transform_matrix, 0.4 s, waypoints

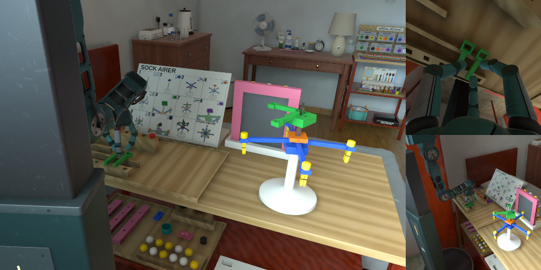R 393 -5 850, 0 -1 -100, -35 -94 1, 32, tips 0 -24 152, 21 12 153, -21 12 152. Base. Camera -529 -294 1340, 91 1 -42, 3 -100 3
matrix: 0.935 -0.353 0.001 0.393 -0.353 -0.935 -0.009 -0.005 0.004 0.008 -1.000 0.850; gripper: 0.032; thumb: 0.000 -0.024 0.152; index: 0.021 0.012 0.153; middle: -0.021 0.012 0.152
base: 0.000 0.000 0.000

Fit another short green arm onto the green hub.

matrix: 0.936 -0.351 0.004 0.390 -0.351 -0.936 0.000 0.022 0.004 -0.001 -1.000 0.841; middle: -0.022 0.012 0.153
